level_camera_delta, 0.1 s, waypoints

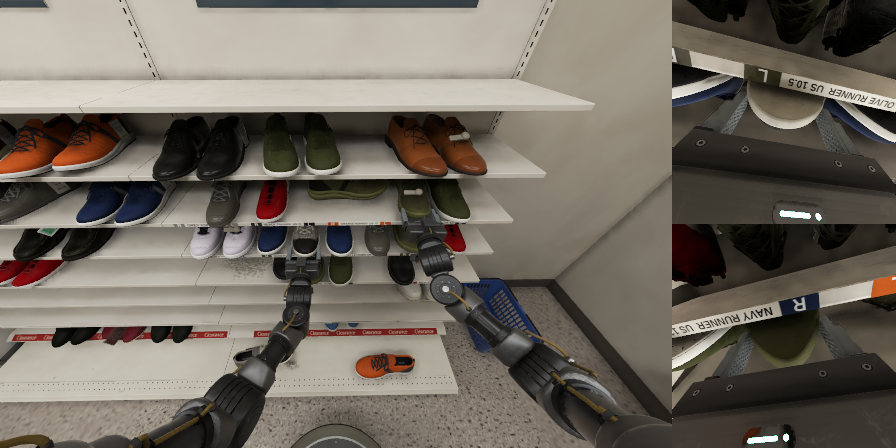R 279 483 594, 4 0 100, -100 0 4, 89. L -119 640 570, -2 0 100, -100 0 -2, 94. Base. Head 0 42. Camera 1530, 0 67 74, 100 0 0

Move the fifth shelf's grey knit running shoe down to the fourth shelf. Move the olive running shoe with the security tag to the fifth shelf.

R499499487500502500490 L500500489500500501490 E504499
